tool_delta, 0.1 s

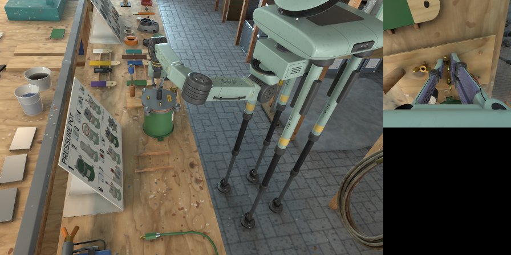R -87 843 1175, 0 100 0, 100 0 0, 14. Base. Camera 879, 7 67 73, 100 -10 0

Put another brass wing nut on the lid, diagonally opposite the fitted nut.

R500500491500500497486 B500500500
